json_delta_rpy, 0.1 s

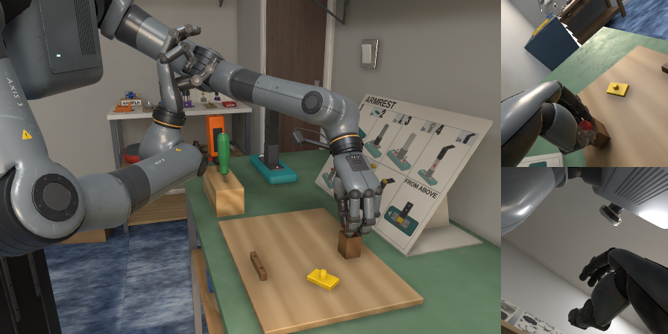R 343 75 396, 79 21 57, -55 -15 82, 50, tips 17 13 124, 26 79 125, 6 80 125, -13 40 67. L 618 -68 75, 1 0 -100, -22 98 -1, 13, tips 17 -32 123, 25 -61 125, 6 -63 125, -13 -40 66. Camera 405 -678 400, 4 95 -32, 100 -4 -1

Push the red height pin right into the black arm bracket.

{"left": {"grip": 0.00, "thumb": {"thumb_x": 1.0, "thumb_y": -1.6, "thumb_z": -1.5}, "ring": {"ring_x": 0.0, "ring_y": -0.1, "ring_z": -1.0}}}
